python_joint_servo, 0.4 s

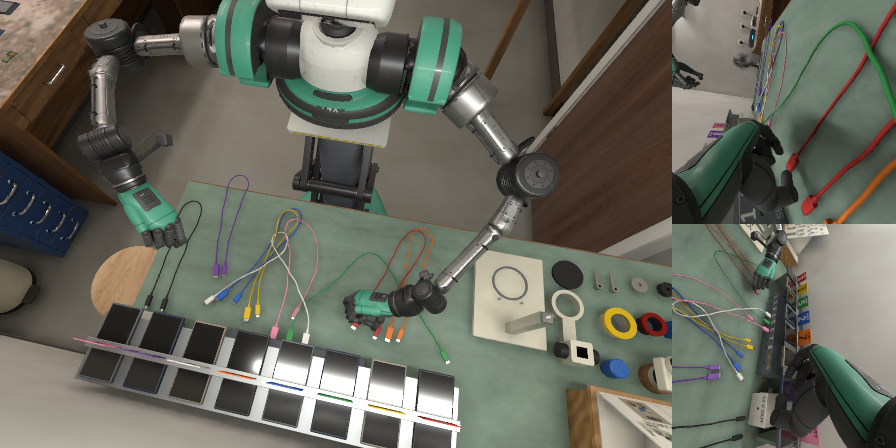R joints 58 84 -44 119 94 -57 -39, 478 -283 234, 34 -16 -93, 43 91 0, 14, tips 17 26 107, 17 67 108, 6 43 74, -10 40 66, -21 39 60. L joints 64 56 -81 89 121 -40 -116, 527 151 16, 52 -23 -82, 34 94 -5, 14, tips 17 -26 106, 18 -66 107, 6 -44 74, -10 -40 66, -21 -39 59. Torso joints 264. Base. Camera 673 130 909, -41 -9 -91, -20 98 0
right.servo_j([1.017, 1.465, -0.773, 2.083, 1.644, -0.988, -0.683])
right.gripper.move(0.014)
right.move_thumb(0.017, 0.026, 0.107)
right.move_index(0.017, 0.067, 0.108)
right.move_middle(0.006, 0.043, 0.074)
right.move_ring(-0.010, 0.040, 0.066)
right.move_little(-0.021, 0.039, 0.060)
left.servo_j([1.117, 0.970, -1.411, 1.560, 2.118, -0.701, -2.017])
left.gripper.move(0.014)
left.move_thumb(0.017, -0.026, 0.106)
left.move_index(0.018, -0.066, 0.107)
left.move_middle(0.006, -0.044, 0.074)
left.move_ring(-0.010, -0.040, 0.066)
left.move_little(-0.021, -0.039, 0.059)
torso.move(0.264)
base.move(0.000, 0.000, 0.000)

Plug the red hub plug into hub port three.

right.move_thumb(0.017, 0.027, 0.107)
right.move_index(0.017, 0.068, 0.108)
left.servo_j([1.093, 0.957, -1.405, 1.539, 2.122, -0.695, -2.043])
left.gripper.move(0.015)
left.move_thumb(0.017, -0.026, 0.107)
left.move_index(0.017, -0.068, 0.108)
left.move_middle(0.006, -0.044, 0.075)
